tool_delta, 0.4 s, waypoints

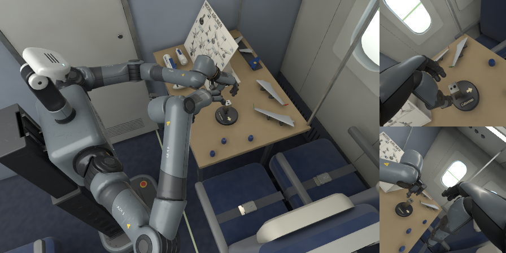R 6 723 546, 23 95 20, 74 -31 59, 96, tips 17 -13 122, 29 106 123, 6 107 125, -18 107 121. L 110 920 770, -1 100 -4, -94 -2 -35, 49, tips 17 -14 123, 26 -79 125, 6 -79 125, -13 -40 66. Base. Camera 1939, -5 84 55, 100 6 0

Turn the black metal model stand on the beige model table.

R500500500502500501500 L510493519504495504500t500500500i500500500m500500500r500500501 B500500500
